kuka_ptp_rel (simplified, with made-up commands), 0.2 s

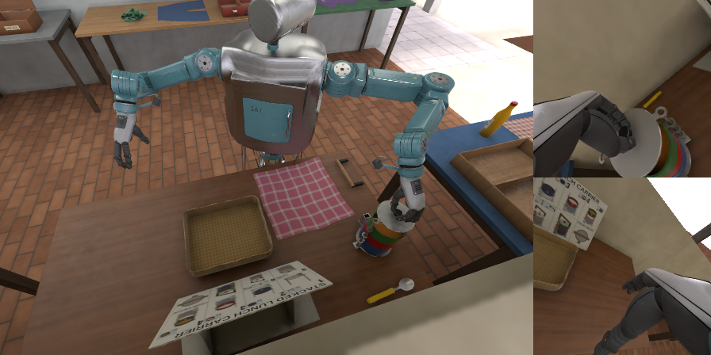R joints 28 68 1 125 64 -90 32, 440 -380 1076, 0 0 -100, 100 0 0, 96, tips 15 -12 123, 21 106 124, 4 106 125. L joints 74 94 -71 119 57 -68 66, 426 494 1015, -1 -1 -100, -84 -54 1, 17, tips 15 -29 124, 21 -60 125, 4 -62 125. Torso joints 325. Base. Camera 887 177 1664, -60 -14 -79, -24 97 1

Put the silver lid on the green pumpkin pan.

L: PTP_REL {A1 0.23, A2 0.00, A3 0.50, A4 -0.03, A5 0.50, A6 -0.53, A7 -0.41}
L: GRIP(1.7)
